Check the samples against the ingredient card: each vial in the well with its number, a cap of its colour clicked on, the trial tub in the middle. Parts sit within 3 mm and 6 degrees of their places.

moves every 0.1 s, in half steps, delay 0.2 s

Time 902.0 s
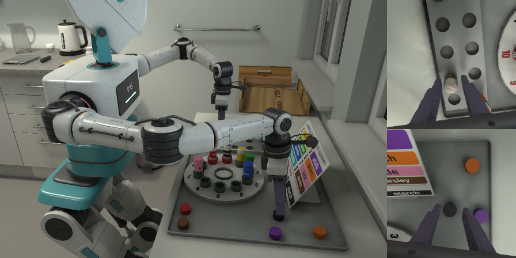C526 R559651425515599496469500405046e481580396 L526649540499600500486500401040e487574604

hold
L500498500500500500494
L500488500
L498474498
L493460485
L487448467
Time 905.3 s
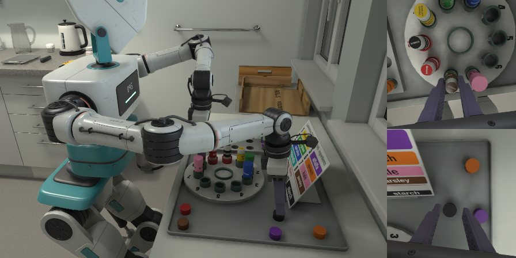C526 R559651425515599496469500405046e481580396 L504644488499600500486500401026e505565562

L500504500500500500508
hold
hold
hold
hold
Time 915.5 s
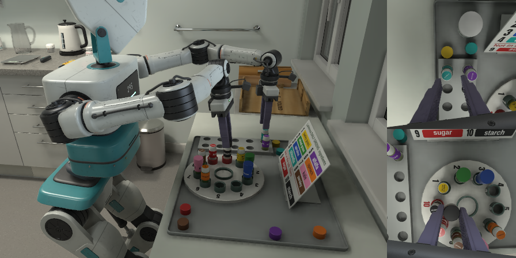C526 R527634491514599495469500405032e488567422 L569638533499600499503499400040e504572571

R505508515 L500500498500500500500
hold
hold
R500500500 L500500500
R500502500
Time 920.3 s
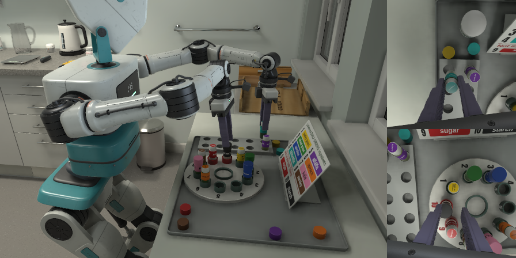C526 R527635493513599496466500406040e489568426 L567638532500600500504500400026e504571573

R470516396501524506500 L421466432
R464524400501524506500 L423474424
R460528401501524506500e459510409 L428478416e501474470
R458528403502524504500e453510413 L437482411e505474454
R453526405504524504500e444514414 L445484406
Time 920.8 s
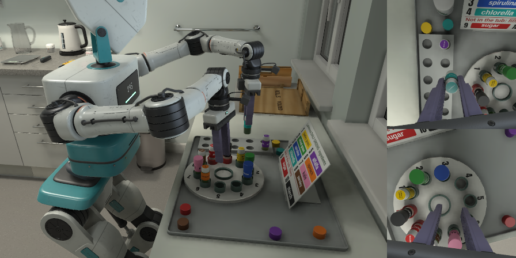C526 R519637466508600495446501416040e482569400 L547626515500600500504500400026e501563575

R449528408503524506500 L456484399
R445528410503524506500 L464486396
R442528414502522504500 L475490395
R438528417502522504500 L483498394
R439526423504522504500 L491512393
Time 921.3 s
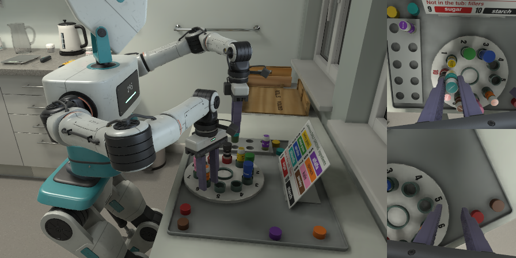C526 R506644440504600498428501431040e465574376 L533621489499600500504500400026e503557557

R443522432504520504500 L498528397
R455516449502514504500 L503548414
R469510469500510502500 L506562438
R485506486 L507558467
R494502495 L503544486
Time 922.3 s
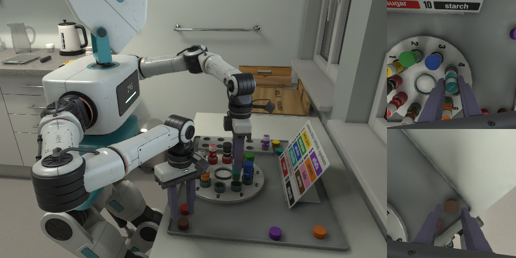C526 R489651418500600500415500447040e440580360 L531637456500600500504500400026e501568525

R500516500 L502514500
R500528500e502502500 L504524498e500506496
R500528500 L504528498
R502518500 L502524500
L500524500
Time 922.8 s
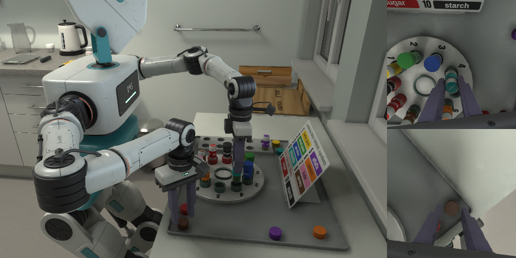C526 R489655418500600500415500447040e441580360 L531639456499600500504500400026e501569525

R504502502 L500522500
R508500505 L498518500
R510500505 L500512500500500500510
R510500505 L502504500500500500508
R508500505
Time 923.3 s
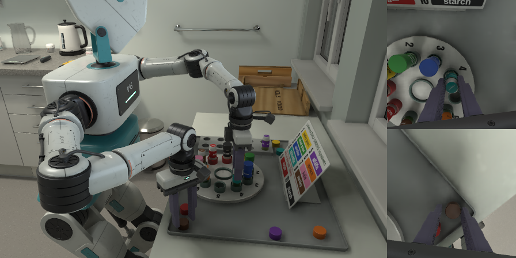C526 R490657419500600500415500447040e442581361 L531646456499600500504500400026e502572525

R502506502
R498512500
R496514498
R496514498
R496510498
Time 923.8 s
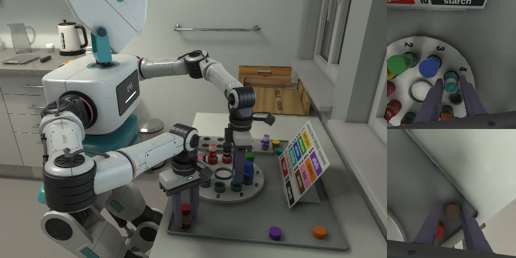C526 R491658419500600500415500447040e444581361 L532646456499600500504500400034e502572525

hold
hold
R500498500500500500460
hold
R500500500
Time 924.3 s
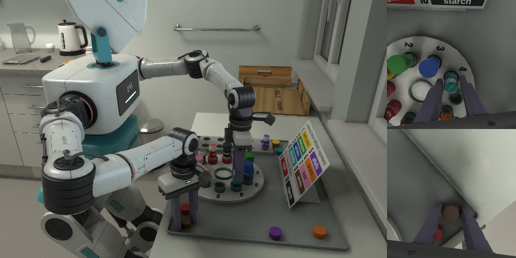C526 R490660419500600500415500447040e443582361 L532646456499600500504500400034e502572525

hold
R500498500 L500498500
R500488500 L500488500
R502472502 L500470502
R503446512 L503448508
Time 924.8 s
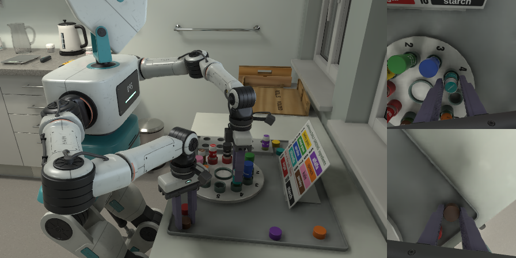C526 R490660419500600500415500447032e443582361 L532646456499600500504500400034e502572525

R505426527 L510434519500500500506
R509424549e542460524 L528442545
R515432570 L541462571
R520448584 L550486585
R518462594 L551502590
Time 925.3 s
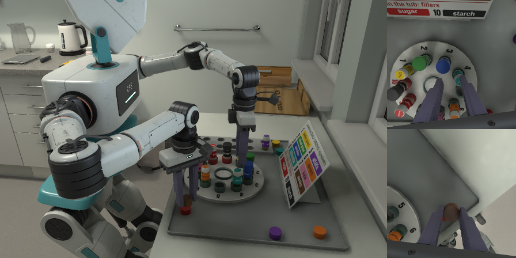C526 R492643427501600500415500447032e448576364 L536632463500600500504500400040e502566529

R520474599 L553512592
R522482601e571474574 L553514592
R522486603 L553514592
R522488603 L553514592
R522492603 L553514592e499506546
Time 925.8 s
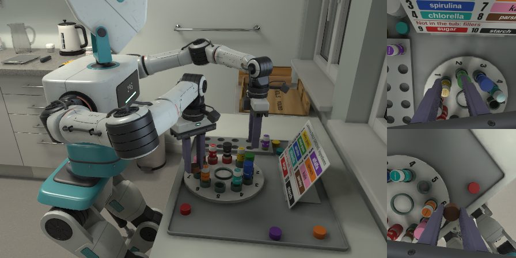C526 R497634453500600499415499447032e469567381 L550633488499600499504499400040e505566547

R522496601 L553514590
R520500595 L550512583
R518504584 L544512577
R512512560 L532510558
R508516535 L522506538
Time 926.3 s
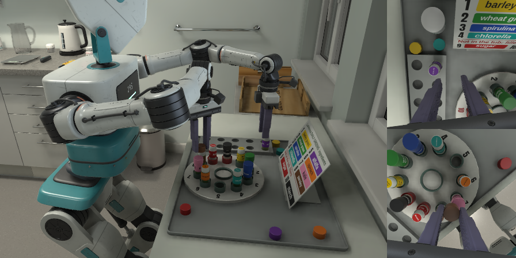C526 R503633481500600499415499447032e483565406 L564637513499600499503499400040e506569559

R505512515 L512502517
L503500506
hold
hold
R496510502
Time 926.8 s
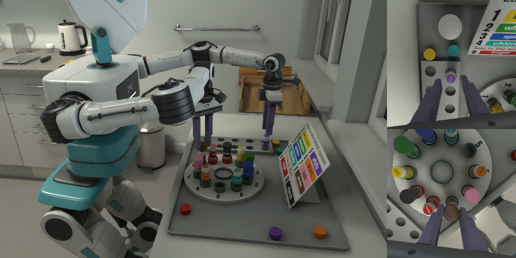C526 R504636488500600500415500447032e486566415 L568638520499600500503500400040e506571561

R494518501e502504502
R496522502e500502498
R500520500
R500522500
R500522500
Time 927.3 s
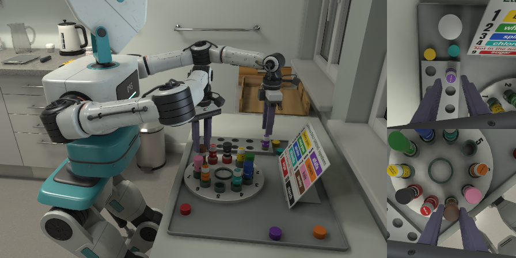C526 R504640488500600500415500447032e486567415 L568638520500600500504500400040e506571562

R500522500
R500522500
R498528498
R500532498
R500530498
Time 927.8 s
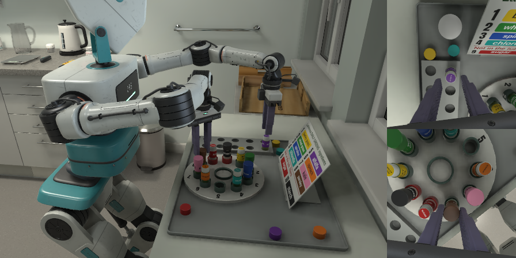C526 R504643488501600500415501447032e487569415 L568638520500600500504500400040e506571562

R500522500
R498506498
R498492498
R500478498
R500468500
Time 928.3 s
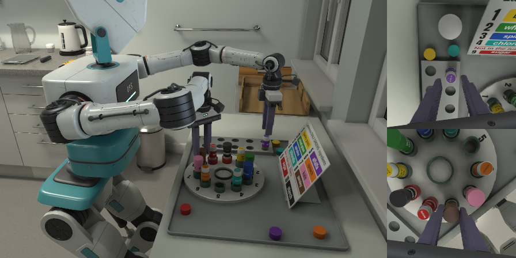C526 R504644488500600500415501447032e487569415 L568638520500600500504500400040e506571562

R500480500
hold
hold
hold
R500506500 L500520500
R500514500 L500538500
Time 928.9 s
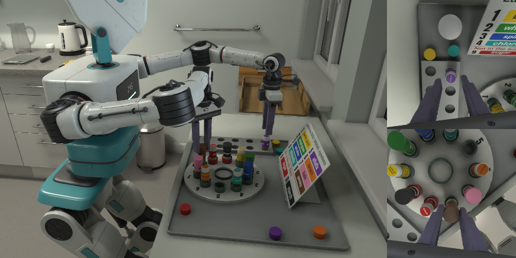C526 R504639488500600500415500447032e487567415 L568638520500600500504500400040e506571562

R500520500 L502548500
R500520500 L502544500
R500514500 L500532500
R500508500 L500518500
L500508500
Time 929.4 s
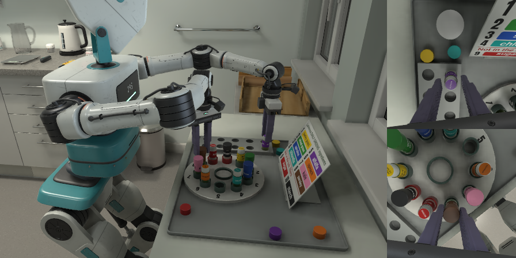C526 R504643488500600500415500447032e487569415 L569647520499600500504500400040e507575562

hold
hold
R500502500500500500510 L500500500500500500480
R500502500500500500508
hold
hold
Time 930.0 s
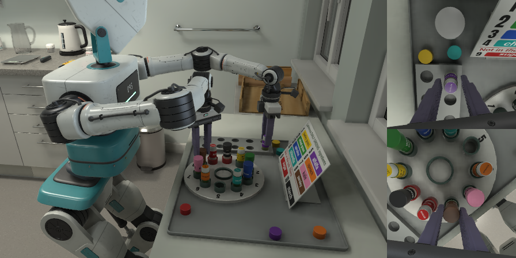C526 R504644488500600500415500447032e487570415 L568649520500600500504500400040e507576562

hold
R500500500
R500496500 L500500500500500500493
R500486500 L500500500500500500504
R502474496
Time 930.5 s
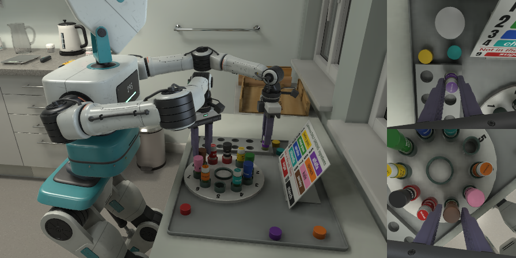C526 R504644488500600500415500447040e487570415 L568649520500600500504500400027e507576562

R512460479500506500500
R524454460500510500506 L500498500
R537464437500516500500 L500488500
R549480419500520500500 L500472500
R554492409500522502500 L495446493
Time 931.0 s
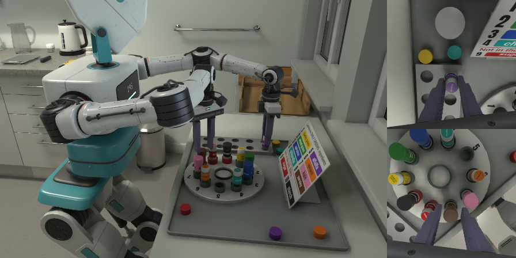C526 R506636484500600500413500450040e485566411 L568649520500600500504500400027e507576562

R554500409500522502500 L489424487
R553506411500522500500 L475420469
R553508411498522498500e480502462 L461428450
R554508409498522498500 L450444437
R554508409498522500500 L441458428e492466481
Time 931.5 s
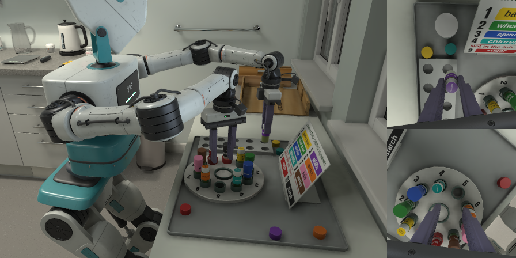C526 R520634460499600501405500469046e480568396 L566634516500600499504499400027e506569562

R553510411500522500500 L438472421e492468475
R553510411500522500500 L438482421e495480471
R555512411498522500500 L438490421
R555514411498522498500 L438492421
R553520413498522498500 L438492419
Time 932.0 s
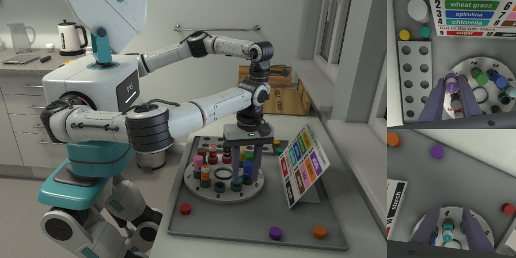C526 R535636435499600501401499490046e476570389 L550623497500600500504500400027e504560556

R551528415498522498500 L436492419
R544542428500518500500 L436498419
R534550443500514498500 L438504419
R522548466498508498500 L440516421
R512536485498504498500 L441528426e489504447
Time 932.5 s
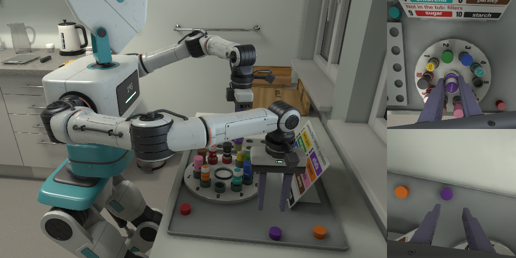C526 R549643412499600501400499510046e477576390 L532621474500600500504500400027e502558543

R504520496 L452546441e493512455
L466558458
L482554478
L493538491
L498520498
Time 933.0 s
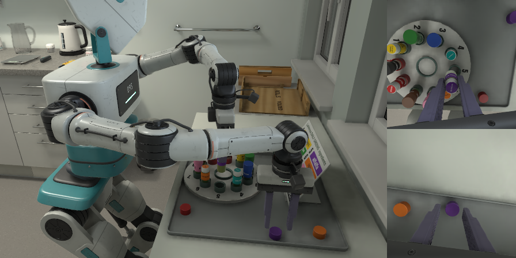C526 R552652407500600500401500514046e479580391 L518631457499600500504500400027e500561529

L500506500
hold
hold
R500508504 L502512498
R497518508 L504526498
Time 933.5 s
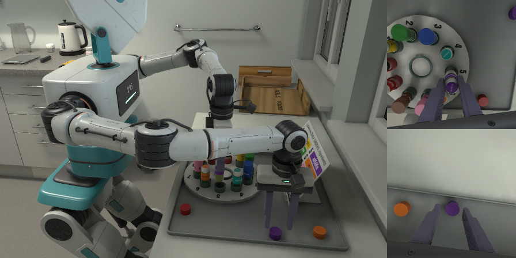C526 R552651407500600500401500514046e478580391 L517637455499600500504500400027e501563528

R497528508 L502530498
R500530504 L500524500
R500528500 L500522500
R500522500 L500522500
R500516500 L500518500
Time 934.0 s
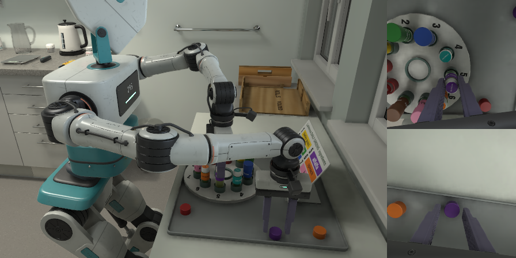C526 R552657408500600500401500514046e479582391 L518643455499600500504500400027e502566528

R500510500 L500512500
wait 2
R500500500500500500460 L500500500500500500510
R500500500500500500460 L500500500500500500508
R500500500500500500460
hold
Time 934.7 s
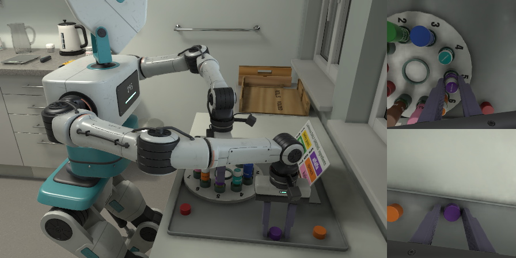C526 R552660408500600500401500514046e479584391 L518646455500600500504500400027e502568528

hold
R500500500500500500468
L500496500
L500486500
R498498500 L502472500
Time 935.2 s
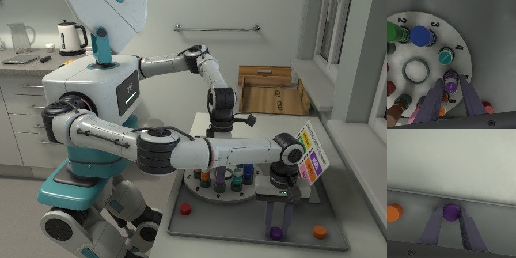C526 R552660408500600500401500514032e479584391 L518646455499600500504500400035e502568528

R498486502 L507448507500500498500
R495474506500496500500 L516432516500500498504
R488466519500484500500 L537440534500500496500
R479462530500474500500 L557460554501500492500
R472464537500468502500 L570482565501500490500
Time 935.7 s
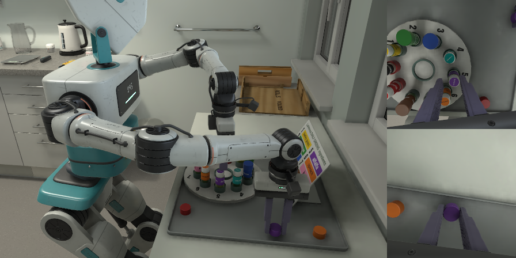C526 R551657409500600500401500511032e478583391 L521634457501600500504500400035e501563530

R470468541500464502500 L575500572501500490500e509494553
R469472543500464500500 L579510572501500490500e509500551
R470472541500464500500 L579510572501500490500e507504551
R470474541502464502500 L579512572501500490500
R470476541502464502500 L579512572499500490500
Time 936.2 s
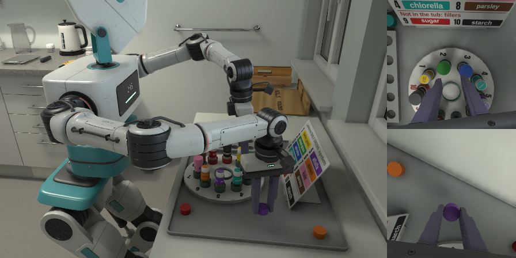C526 R543647420501600500402501479032e475577387 L541631476510600500504500400039e503561543

R472476541500464500500 L579512572501500488500
R469476543500464500500e498480502 L577510572501500488500
R469480543500464502500 L577510570501500488500
R469480543500466502500 L579514572501500490500
R470480541500466502500 L577520570501500490500
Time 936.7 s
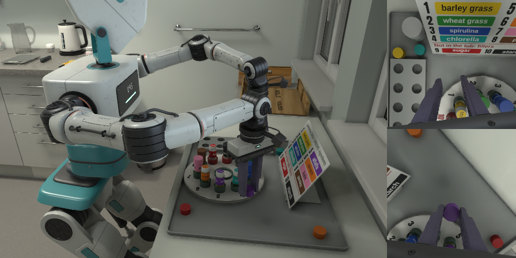C526 R535641431501600500415501447032e474573386 L562634496519598500503500400039e505564556

R470478541500464500500 L573528568499500490500
R470480541502464500500 L561542556499498490500
R470484541502464500500 L544554541501498492500
R470486541500464502500 L526552523
R470488541500464502500 L511540509
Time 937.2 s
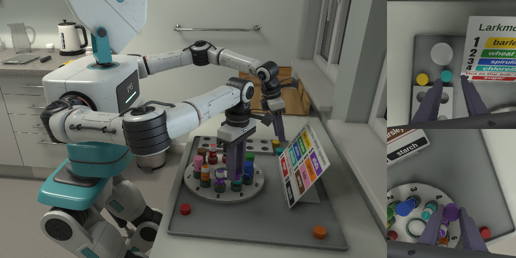C526 R526635443501600500438501421032e475570388 L581643514528596500504499400039e506570562

R472494539500468500500 L502520500500500498500
R476500534500472500500 L500506500
R481510526500478500500
R488518517502486500500
R495514506502494500500
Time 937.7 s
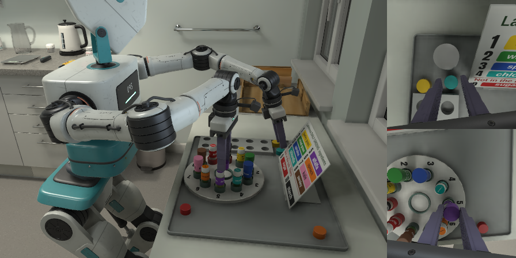C526 R519634453500600500465500406032e476569391 L584650516529596501504500400039e506575563

hold
R500500500
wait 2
R498508502
R495518506
R498522504
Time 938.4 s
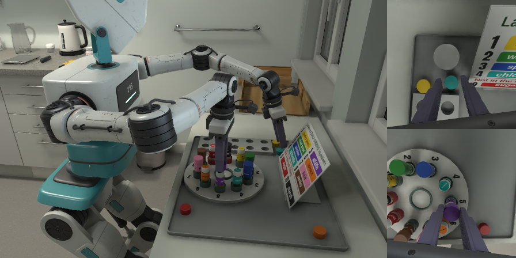C526 R518636455500600501469501405032e477570391 L584650516529596501504500400039e506575563

R500522500
R500522500
R500522500
R500520500
R500520500
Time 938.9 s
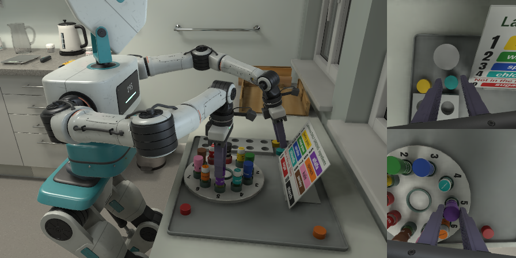C526 R517642455500600501469501405032e478573391 L584650516529596501504500400039e506575563

R500528498
R500532500e504506504
R500532500
R500524500
R498508500 L502502500
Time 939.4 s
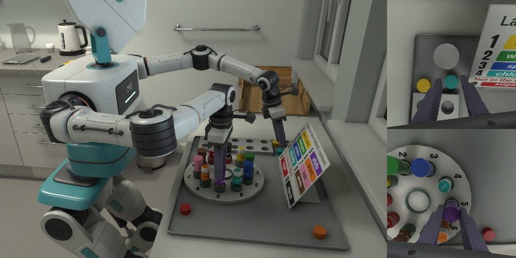C526 R517644455501600500469500405033e478573391 L583650516529596501504500400039e506575563

R498494500
R498480500
R500468500
R500478500 L500498498
L500500498
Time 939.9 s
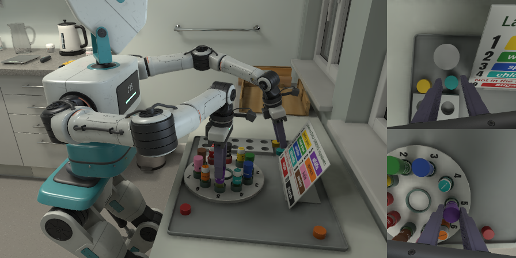C526 R517641455500600501469501405032e477573391 L584650516529596501504500400039e506575563

hold
hold
R500508500 L500516502
R500514500 L498532504
R500518500 L498540502
